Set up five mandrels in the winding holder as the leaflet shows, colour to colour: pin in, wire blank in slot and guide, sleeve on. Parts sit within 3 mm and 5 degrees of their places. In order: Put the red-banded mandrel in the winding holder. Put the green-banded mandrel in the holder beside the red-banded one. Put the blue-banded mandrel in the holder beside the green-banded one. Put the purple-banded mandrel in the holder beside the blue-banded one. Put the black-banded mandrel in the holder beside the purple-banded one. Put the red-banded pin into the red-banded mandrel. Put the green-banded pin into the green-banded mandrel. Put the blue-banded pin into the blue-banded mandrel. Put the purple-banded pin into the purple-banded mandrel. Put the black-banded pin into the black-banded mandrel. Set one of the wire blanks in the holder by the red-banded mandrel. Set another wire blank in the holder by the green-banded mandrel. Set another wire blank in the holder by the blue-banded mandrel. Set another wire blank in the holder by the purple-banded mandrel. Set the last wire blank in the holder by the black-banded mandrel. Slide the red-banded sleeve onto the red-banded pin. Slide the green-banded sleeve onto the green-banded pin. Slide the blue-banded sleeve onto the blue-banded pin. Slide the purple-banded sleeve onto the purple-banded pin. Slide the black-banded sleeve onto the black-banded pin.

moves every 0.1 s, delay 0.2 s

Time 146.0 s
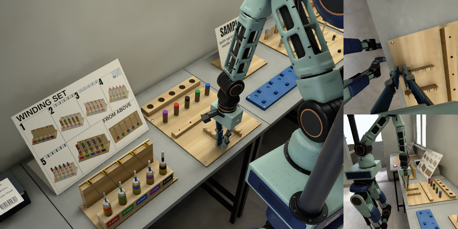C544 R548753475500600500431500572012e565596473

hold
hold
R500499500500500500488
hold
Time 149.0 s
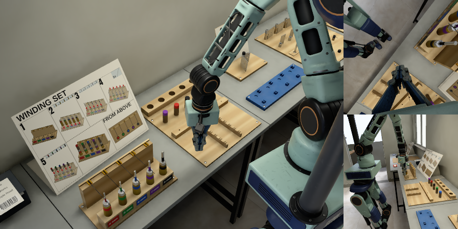C544 R524731453501600500402501481000e573591471

R484493486500482500500
R484493486499482501500
R484494486499482501500
R484495486500483500500
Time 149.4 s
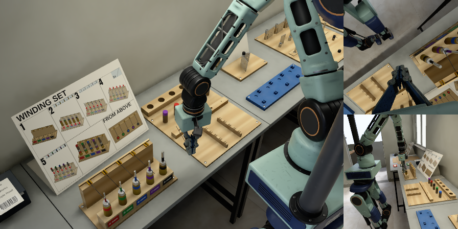C544 R517728447501600500411501455000e569593471

R483496485500485500500
R483498485500487500500
R485503487500492500500
R487508489
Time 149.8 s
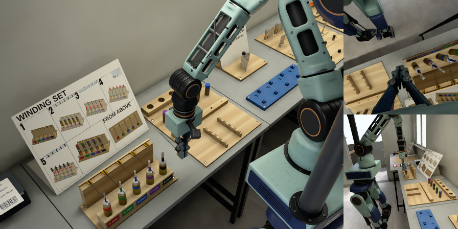C544 R510726440500600500425500434000e564596472

R492507494
hold
R501500500
hold
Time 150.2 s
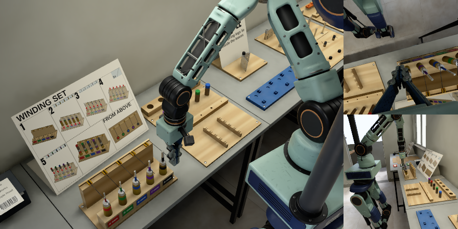C544 R506729436501600500428500430000e559598471

R499500499
R495501498
R491502498499501500500
R492503499
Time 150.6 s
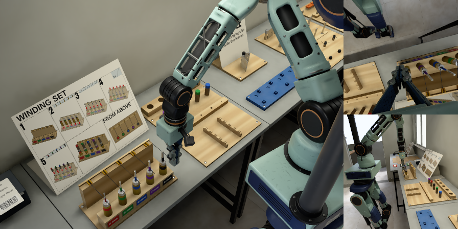C544 R505728436500600500428500430000e558599471

R495503499
R498504499
R499504500
R499504500
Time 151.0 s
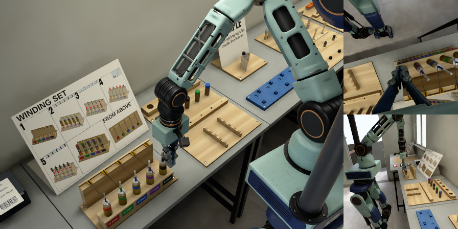C544 R502730435500600499428500431000e556601471

R499504500
hold
R500501500
hold
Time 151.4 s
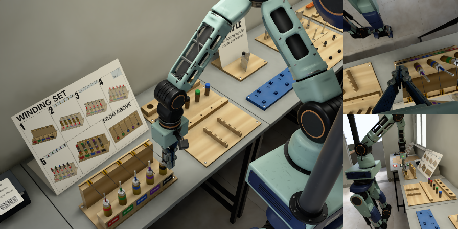C544 R502732435500600499427500431000e555601472

hold
R500500500500500499530
hold
R500501500500500500500
hold
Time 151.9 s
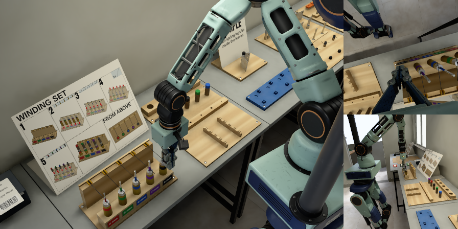C544 R502732435501600499427500431009e555602472

hold
hold
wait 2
R500488500
R500475500500501500500e515489499
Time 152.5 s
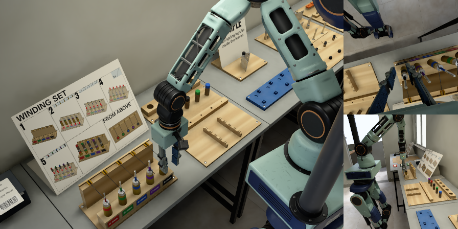C544 R502732435501600499427500431036e555602472

R501466501500506500500e520483497
R500461504500512500500e523479492
R500459508500516500500e525478490
R501461514500519499500
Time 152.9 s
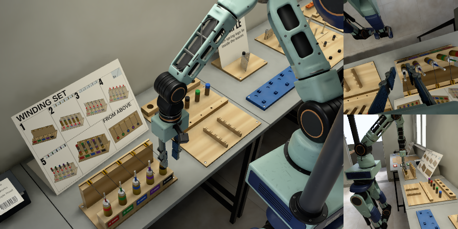C544 R502720436500600499423500436036e563594469

R502467524500520499500
R502476532500519499500
R503489538499519500500
R503499543500520500500
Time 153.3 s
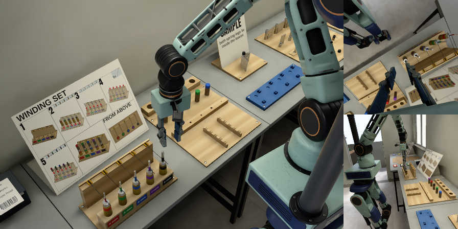C544 R503704444500600500409500460036e574587466

R503508543500519499500
R503514541500519499500
R503517539501519500500
R503517539501519500500
